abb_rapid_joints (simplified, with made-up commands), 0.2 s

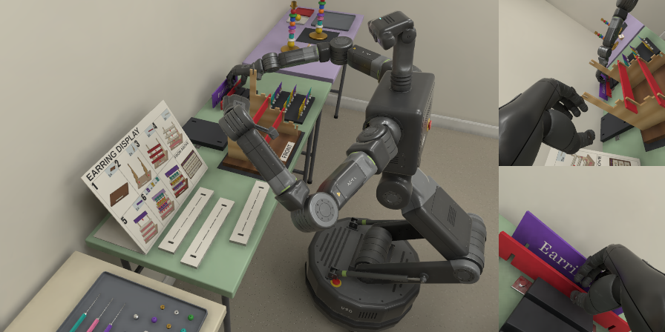R joints 99 30 -100 64 -130 31 -129, 781 -184 49, 38 3 -92, 91 17 38, 13, tips 15 33 125, 21 61 125, 4 60 125, -13 61 122, -28 63 109. L joints 67 77 -17 93 129 -78 -57, 468 364 293, 46 -33 -83, -19 87 -45, 30, tips 15 -24 125, 21 -69 125, 4 -69 125, -12 -69 121, -28 -72 109. Torso joints 177. Base. Camera -24 1233 977, 34 -67 -66, -89 -46 0
T_ROB_R: MoveAbsJ [99.3,30.4,-100.3,64.1,-130.5,31.1,-128.7], v10, fine, tool0;
T_ROB_R: g_MoveTo 12.8;
T_ROB_R: Set_thumb [15.3,32.7,124.7];
T_ROB_R: Set_index [21.4,60.7,125.3];
T_ROB_R: Set_middle [4.4,60.4,125.2];
T_ROB_R: Set_ring [-12.5,61.1,121.9];
T_ROB_R: Set_little [-27.7,63.3,109.5];
T_ROB_L: MoveAbsJ [66.6,76.6,-16.9,93.2,128.6,-78.1,-57.3], v10, fine, tool0;
T_ROB_L: g_MoveTo 30.0;
T_ROB_L: Set_thumb [14.8,-24.4,124.5];
T_ROB_L: Set_index [21.2,-69.3,125.2];
T_ROB_L: Set_middle [3.9,-69.4,125.4];
T_ROB_L: Set_ring [-12.0,-69.4,121.4];
T_ROB_L: Set_little [-27.6,-71.9,109.0];
Set_torso [176.7];
Set_base [0.0,0.0,0.0];

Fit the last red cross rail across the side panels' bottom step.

T_ROB_R: MoveAbsJ [99.3,30.3,-100.2,64.4,-130.9,31.5,-128.3], v30, fine, tool0;
T_ROB_R: g_MoveTo 12.9;
T_ROB_R: Set_thumb [14.6,32.9,124.1];
T_ROB_R: Set_middle [4.5,59.8,125.4];
T_ROB_R: Set_ring [-12.5,60.8,121.4];
T_ROB_R: Set_little [-27.7,63.4,109.4];
T_ROB_L: MoveAbsJ [66.7,76.6,-17.0,93.2,128.6,-78.1,-57.3], v10, fine, tool0;
T_ROB_L: Set_thumb [15.1,-24.0,124.5];
T_ROB_L: Set_index [21.1,-69.4,125.2];
T_ROB_L: Set_middle [4.0,-69.4,125.4];
T_ROB_L: Set_ring [-12.0,-69.5,121.5];
T_ROB_L: Set_little [-27.6,-72.1,109.0];
